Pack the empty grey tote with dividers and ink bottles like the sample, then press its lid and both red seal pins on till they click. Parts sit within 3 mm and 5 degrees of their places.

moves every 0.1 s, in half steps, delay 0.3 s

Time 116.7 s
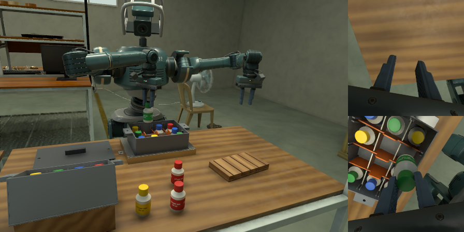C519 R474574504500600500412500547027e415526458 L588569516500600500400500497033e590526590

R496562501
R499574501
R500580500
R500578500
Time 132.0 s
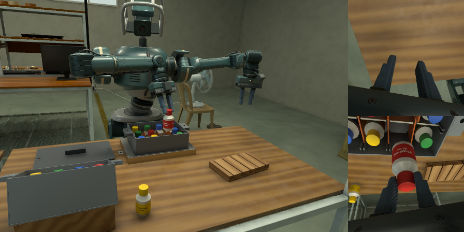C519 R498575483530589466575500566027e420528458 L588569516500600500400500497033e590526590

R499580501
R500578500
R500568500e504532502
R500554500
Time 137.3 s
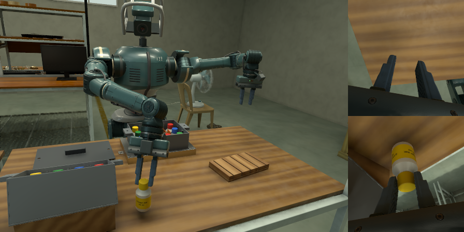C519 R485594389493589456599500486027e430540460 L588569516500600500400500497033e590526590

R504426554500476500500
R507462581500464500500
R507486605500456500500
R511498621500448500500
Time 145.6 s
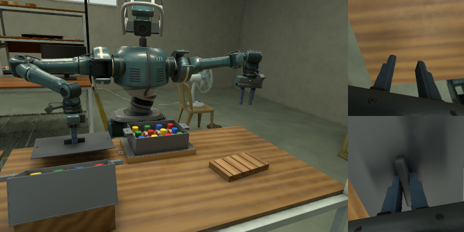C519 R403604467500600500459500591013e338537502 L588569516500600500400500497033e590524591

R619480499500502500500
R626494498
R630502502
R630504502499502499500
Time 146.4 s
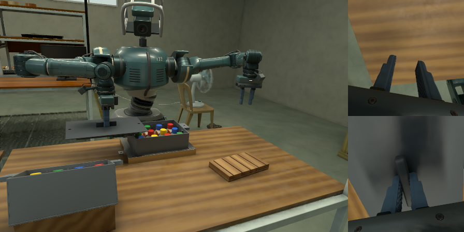C519 R440587467499600500460499592013e365531470 L588569516500600500400500497033e590524591

R627504499
R620502500
R596502501
R566500501500502497500
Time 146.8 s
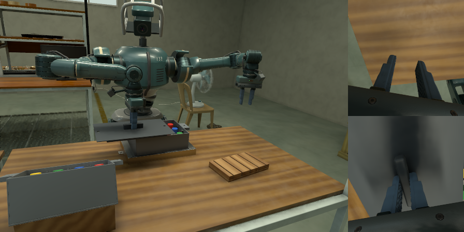C519 R470588468499600500462499592013e399529458 L588570516500600500400500497033e590525590

R534500498
hold
hold
hold
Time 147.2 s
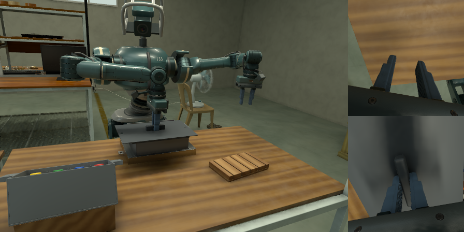C519 R487588468499600500462500592013e413530457 L589570516500600500400500497033e590525590

R498502518
R496502539
R495504562
R494504579501500501500
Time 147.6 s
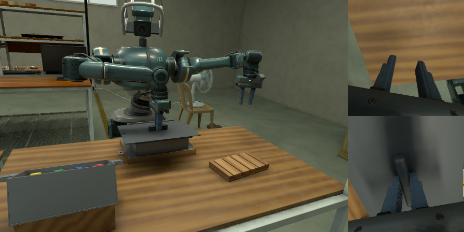C519 R489588468500600500462500593013e414530457 L588569516500600500400500497033e590525590

R493504586
R491506582503500500500
R493516561
R496524537503500500500
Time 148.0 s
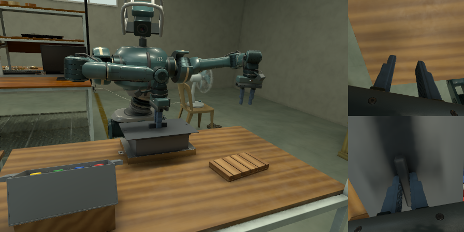C519 R487589482500600501462499593013e417530457 L588569516500600500400500497033e590525591

R498526515
R501522504
R500512500
hold
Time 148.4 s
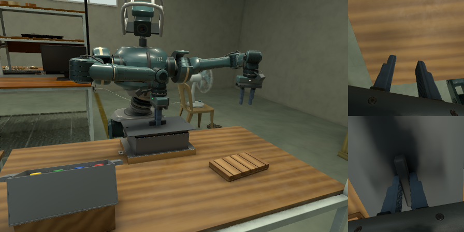C519 R486592493500600502462498593013e419532458 L588569516500600500400500497033e590525591

hold
R500512497
R500520497
R500526497
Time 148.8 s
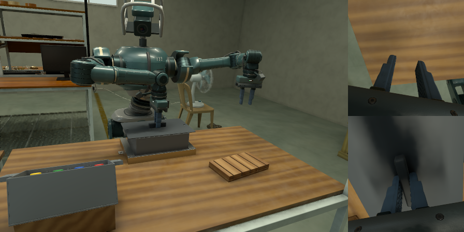C519 R486595493499600501462498593013e420533458 L588569516500600500400500497033e590525591

R500532497
R500532497
hold
hold
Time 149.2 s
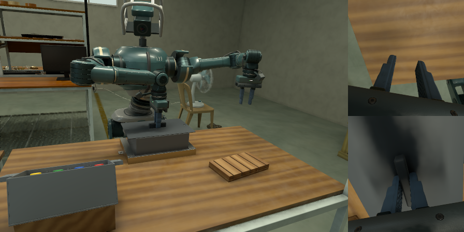C519 R486595494499600501462499593013e420533458 L588569516500600500400500497033e590525591

R502516496
R502504496501500499513
R502502496e497496500
Re497494500
R500498500
R499494501
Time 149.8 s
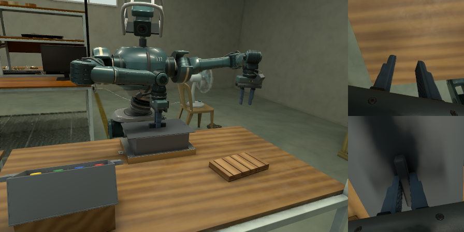C519 R486595493500600501462499593019e420533458 L588570516500600500400500497033e590525591

R500474500
R496454496
R474444475
R447450451501500501503
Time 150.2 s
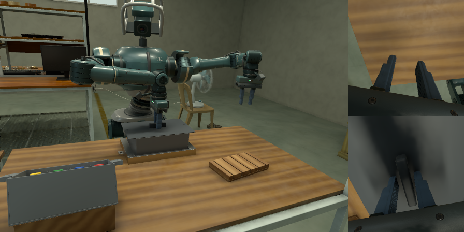C519 R486595493500600502462498593026e420532458 L588569516500600500400500497033e590525591

R422470428
R410492417499500501500
R406504413
R406506413
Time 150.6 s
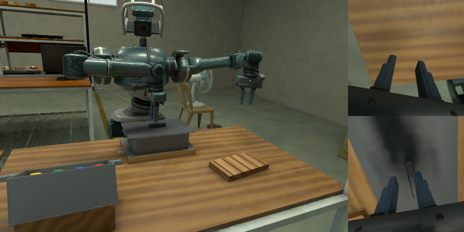C519 R479584486500600502462498593029e406528457 L588569516500600500400500497033e590525591

R406506413
R404504411499500501503e402504536
R404504411
R406504413
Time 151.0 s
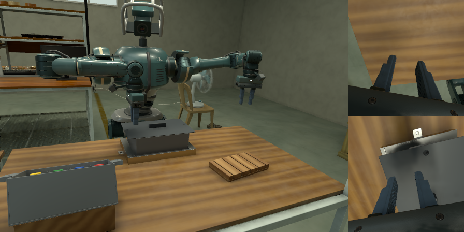C519 R459584468500600502462499593029e381531462 L588569516500600500400500497033e590525591

R406506413
R407504412499500501503
R407504412
R406504413
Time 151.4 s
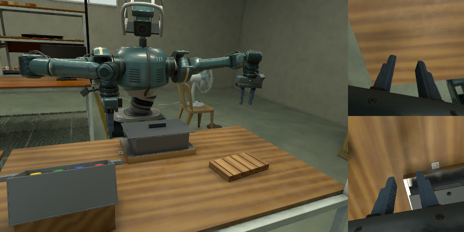C519 R442585452500600501462499593032e368532468 L588569516500600500400500497033e590525591

R406504413e478502518
R407504412e487494512
R407508412e494496505
R414516419500500500503e501506499
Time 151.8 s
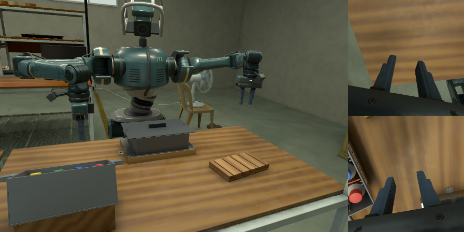C519 R419586431500600501462500593035e358534475 L588569516500600500400500497033e590525591

R438550442
R466580466499500501500
R489582485
R499562496
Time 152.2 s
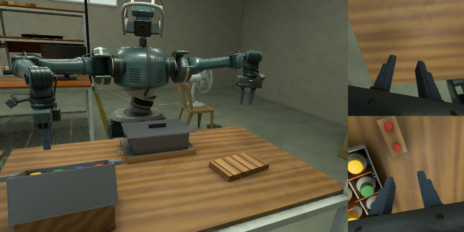C519 R402588415501600501463500593038e357534476 L588569516500600500400500497033e590525591

R500534500
hold
hold
hold
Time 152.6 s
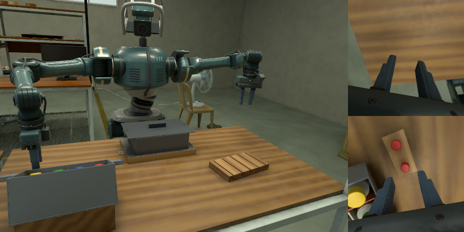C519 R397604411500600500463500593038e359539475 L588569516500600500400500497033e590525591

hold
R504518499
R504538496500500500493
R503550497
R501548499500500500496
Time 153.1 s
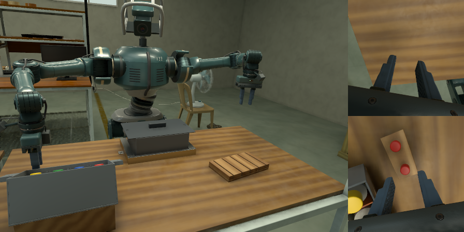C519 R397604411500600500463500593038e359539474 L588569516500600500400500497033e590525591

R500532500
R500516500500500500481
hold
hold
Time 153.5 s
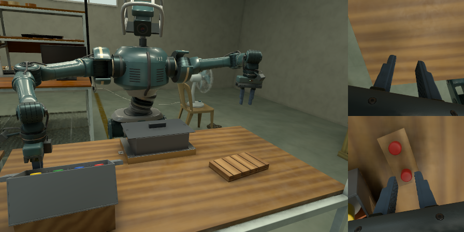C519 R398614410500600500463500593028e361542473 L588569516500600500400500497033e590525591

hold
hold
hold
R500478500
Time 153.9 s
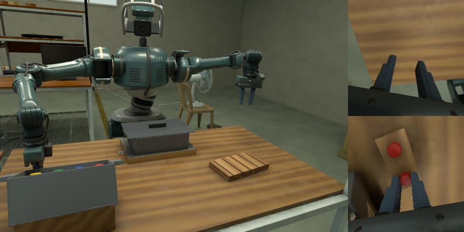C519 R398615410500600500463500593017e361542473 L588569516500600500400500497033e590525591

R500450500
R500418500
R503400503
R514394515
R527402532e490468510
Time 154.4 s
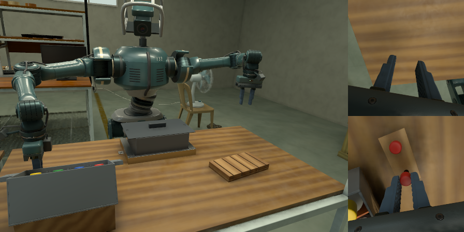C519 R398608410500600500463500593017e360541474 L588569516500600500400500497033e590525591

R547432560e488474511
R565462582
R577488595
R581498599
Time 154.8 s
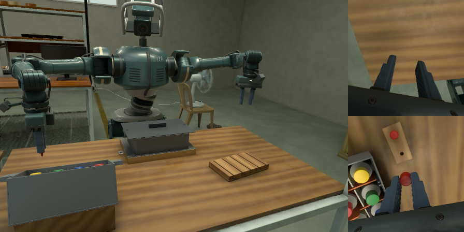C519 R404586417500600500463500593017e357533476 L588569516500600500400500497033e590525591

R583504601
R583504601
R583506601500500497500e522490482
R583506601e534490474
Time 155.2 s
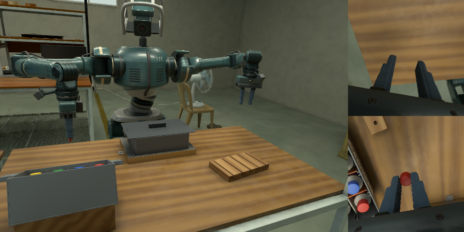C519 R418584435499600500463500593017e356533477 L588569516500600500400500497033e590525591

R584504599e549490465
R584504599
R580504598
R576502593
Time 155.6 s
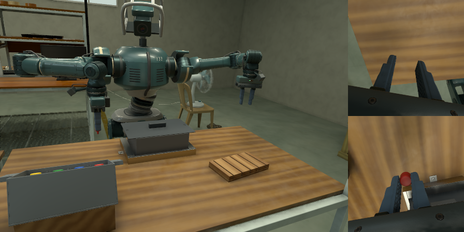C519 R435585456500600499463500593017e360532474 L588569516500600500400500497033e590525590

R560502573
R542502551
R522502526
hold
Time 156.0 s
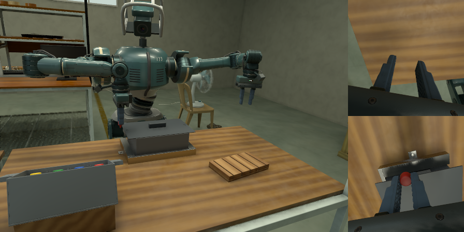C519 R452586477500600500462500593017e379530463 L588569516500600500400500497033e590525590

R500500500
hold
R500502500
R500514500
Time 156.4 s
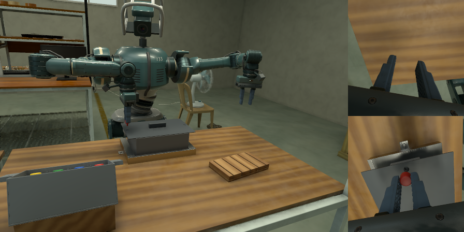C519 R455586481500600500463500593017e382530461 L588569516500600500400500497033e590525590

R500526500
R500530500
R499528501
R499528501
R500528500
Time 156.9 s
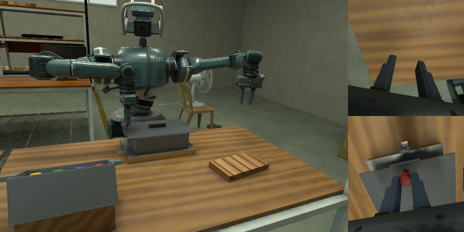C519 R455589481500600501463499593017e382531461 L588569516500600500400500497033e590525590

R500528500
R500528500
R500522500
R499522499
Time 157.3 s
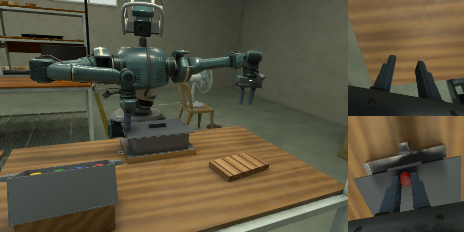C519 R455594481500600500463500593017e383534461 L588569516500600500400500497033e590525591

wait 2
R499512499
R499502499500500500513
R500500500
hold
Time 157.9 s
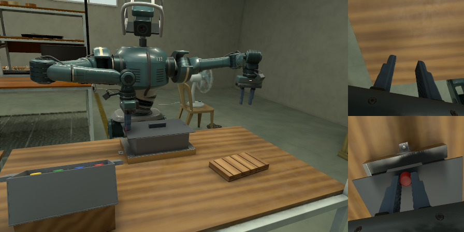C519 R455594481500600500463500593017e382535461 L588570516500600500400500497033e590525591

hold
R499494499
R499474499e496480501
R495452494500502500500e491468505
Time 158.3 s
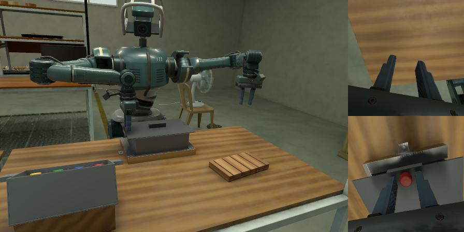C519 R455594481500600500463500593030e383535461 L588569516500600500400500497033e590525590

R474442469500506500500
R448446441501512501503
R427462418501518501500
R414480408500520500500
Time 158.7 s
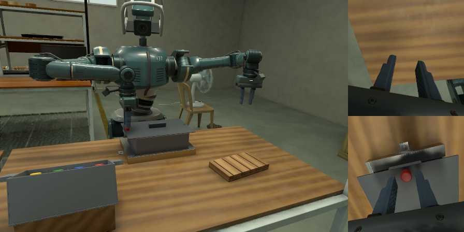C519 R454588480500600500463500593030e379530463 L588570516500600500400500497033e590526591

R410492403500520500500
R412498402500520500500
R412502402500520503500e456504535
R412504402499520501503
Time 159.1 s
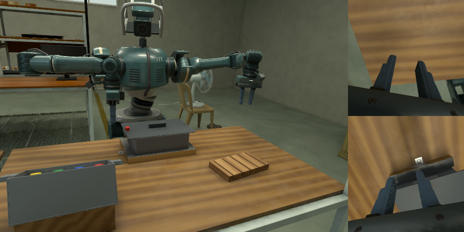C519 R439581462501600500476500597033e362531472 L588569516500600500400500497033e590525590

R412506402499522501500
R412512402499522501500
R413516400499520501500
R415520402499520501500
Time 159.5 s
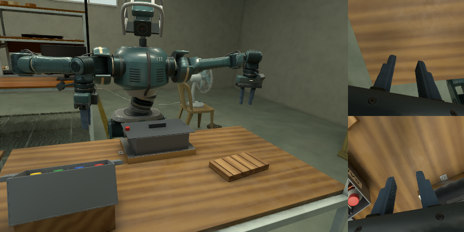C519 R422581444500600500488500599034e355532478 L588569516500600500400500497033e590525591

R419530406499518501500
R424544412499516501500
R438566427500512500500
R453582443499510501500e521516478
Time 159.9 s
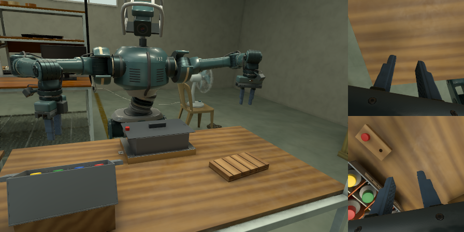C519 R401584421500600500505500600036e354534479 L588569516500600500400500497033e590525591

R470576462e518512484
R484558477
R495534488
hold
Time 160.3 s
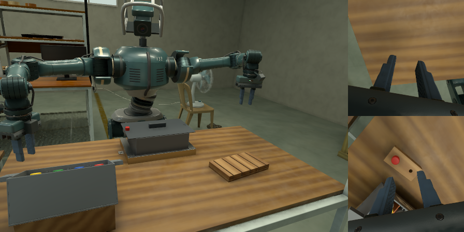C519 R388598407500600501514499599036e358537475 L588569516500600500400500497033e590525591

hold
hold
hold
R502520496
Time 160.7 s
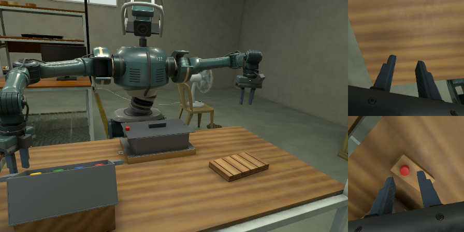C519 R387604405500600500514500599036e359538474 L588569516500600500400500497033e590525591

R503540494500502500495
R502550496
R500546497500500500492
R500532500
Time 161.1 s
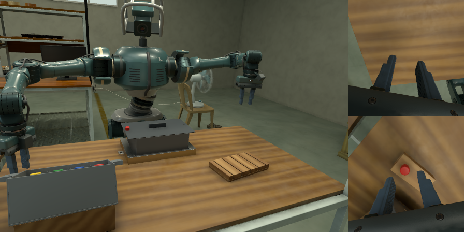C519 R387607405500600500514500599036e360540474 L588569516500600500400500497033e590525591

R500518500500500500481
hold
hold
hold
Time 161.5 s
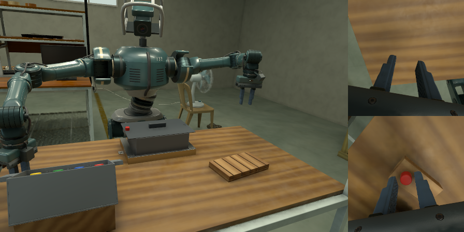C519 R387615404500600500515500599024e361542473 L588569516500600500400500497033e590525591

hold
hold
R500476500
R500450500
R501418499
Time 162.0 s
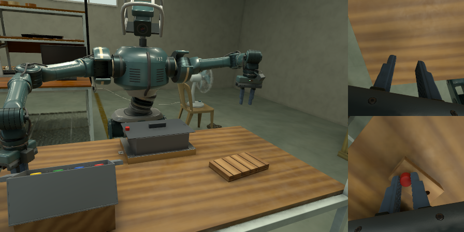C519 R387615404500600500515500599017e361542473 L588569516500600500400500497033e590525591

R501402501
R504392504
R512392510
R536408527
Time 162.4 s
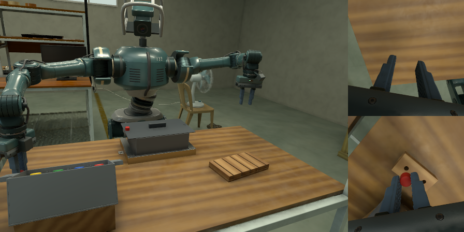C519 R387600404500600500515500599017e359538474 L588569516500600500400500497033e590525591

R562432549
R584464567e493486507
R596490574e497492503
R602504577e503498497
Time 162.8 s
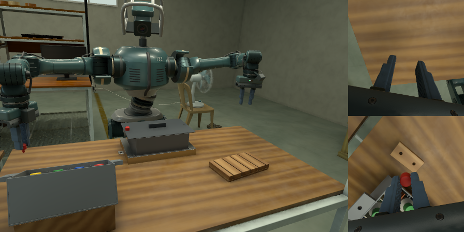C519 R395581410500600500515500599017e358533475 L588569516500600500400500497033e590525591

R603508579500500497500e513496491
R603508579
R602506580
R603504579
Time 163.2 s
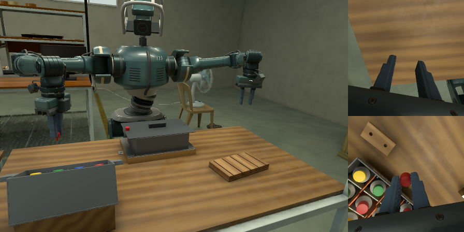C519 R415580426500600500515501599017e358531475 L588570516500600500400500497033e590525591

R603508579
R603506579
R602506580
R600506579e581488463
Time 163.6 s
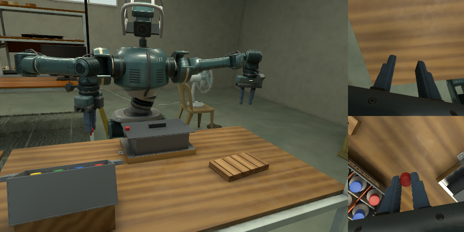C519 R437581443500600500515500599017e366530469 L588569516500600500400500497033e590526590

R600506579e586484466
R602506577499500499500
R602506577
R602506580
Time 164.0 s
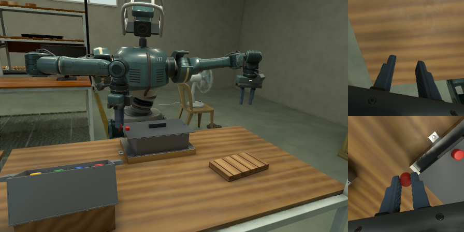C519 R458582460499600500515500599017e383528461 L588569516500600500400500497033e590525590

R602504580
R600504579
R600506579
R602506580
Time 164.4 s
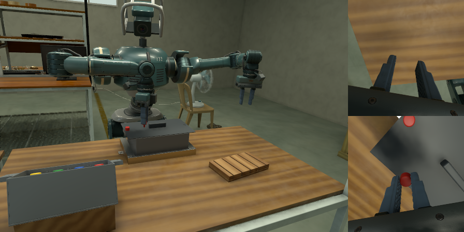C519 R480584476499600500515500599017e407527457 L588569516500600500400500497033e590525590

R602506580e616492531
R598504576e610496540
R589504570e599498545
R571504556e575502540
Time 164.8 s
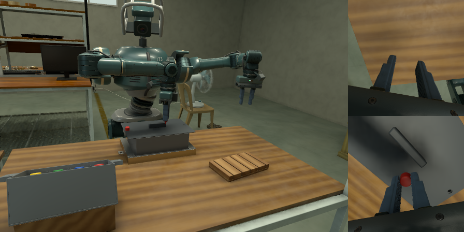C519 R498585491499600500515500599017e427527459 L588569516500600500400500497033e590525590

R551504540500500497500
R528502521
R508500506
hold
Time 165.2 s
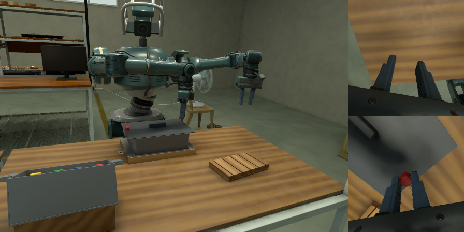C519 R515586504499600500515500599017e448526468 L589570516500600500400500497033e590525590

hold
hold
hold
R499516501
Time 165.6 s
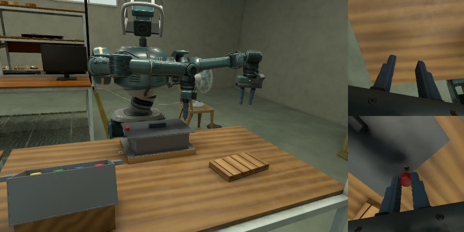C519 R518586506500600500515500599017e451527470 L588569516500600500400500497033e590525590

R499530501
R499536501
R499532501
R499528501
R499528499
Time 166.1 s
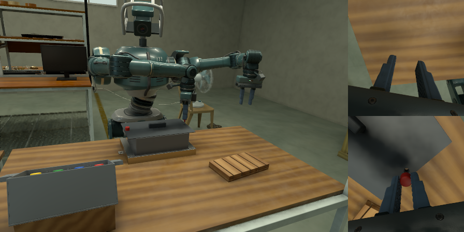C519 R517590506500600500515500599017e451529470 L588569516500600500400500497033e590525591

R499528499
R499530499
R499528499
hold
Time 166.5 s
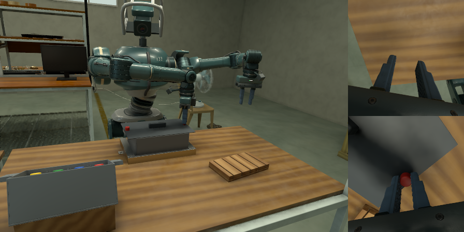C519 R517594506501600500515500599017e451531470 L588569516500600500400500497033e590525591

hold
hold
R497512500
R497502500500500503513
